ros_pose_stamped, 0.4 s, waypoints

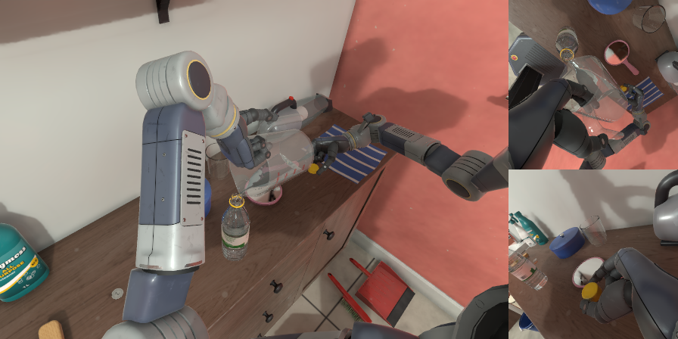R 494 -260 84, -24 88 -42, 96 26 0, 14, tips 15 25 125, 15 64 125, 7 45 62, -10 43 56, -22 41 51. L 473 -5 356, -8 -97 -21, -2 -21 98, 42, tips 16 -18 124, 24 -75 125, 7 -75 125, -10 -43 56, -22 -42 50. Camera 192 341 696, 47 -53 -70, -70 -71 7
right_pose: {position: {x: 0.4936, y: -0.2598, z: 0.0838}, orientation: {x: -0.511, y: -0.669, z: -0.327, w: 0.428}}
right_gripper: {position: 0.0144}
right_thumb: {thumb_x: 0.0150, thumb_y: 0.0249, thumb_z: 0.1245}
right_index: {index_x: 0.0151, index_y: 0.0636, index_z: 0.1255}
right_middle: {middle_x: 0.0068, middle_y: 0.0451, middle_z: 0.0624}
right_ring: {ring_x: -0.0105, ring_y: 0.0429, ring_z: 0.0561}
right_little: {little_x: -0.0221, little_y: 0.0415, little_z: 0.0507}
left_pose: {position: {x: 0.4733, y: -0.0049, z: 0.3556}, orientation: {x: 0.779, y: -0.034, z: -0.026, w: 0.626}}
left_gripper: {position: 0.0418}
left_thumb: {thumb_x: 0.0156, thumb_y: -0.0185, thumb_z: 0.1242}
left_index: {index_x: 0.0239, index_y: -0.0752, index_z: 0.1255}
left_middle: {middle_x: 0.0072, middle_y: -0.0753, middle_z: 0.1255}
left_ring: {ring_x: -0.0103, ring_y: -0.0430, ring_z: 0.0561}
left_little: {little_x: -0.0221, little_y: -0.0419, little_z: 0.0504}

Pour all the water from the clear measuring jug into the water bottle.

right_gripper: {position: 0.0005}
right_thumb: {thumb_x: 0.0161, thumb_y: 0.0421, thumb_z: 0.1204}
right_index: {index_x: 0.0181, index_y: 0.0460, index_z: 0.1194}
right_middle: {middle_x: 0.0067, middle_y: 0.0452, middle_z: 0.0624}
right_ring: {ring_x: -0.0102, ring_y: 0.0428, ring_z: 0.0558}
right_little: {little_x: -0.0214, little_y: 0.0411, little_z: 0.0511}
left_pose: {position: {x: 0.4735, y: -0.0029, z: 0.3570}, orientation: {x: 0.778, y: -0.034, z: -0.026, w: 0.627}}
left_gripper: {position: 0.0274}
left_thumb: {thumb_x: 0.0180, thumb_y: -0.0523, thumb_z: 0.1133}
left_index: {index_x: 0.0223, index_y: -0.0571, index_z: 0.1214}
left_middle: {middle_x: 0.0052, middle_y: -0.0562, middle_z: 0.1193}
left_ring: {ring_x: -0.0106, ring_y: -0.0424, ring_z: 0.0560}
left_little: {little_x: -0.0214, little_y: -0.0411, little_z: 0.0509}
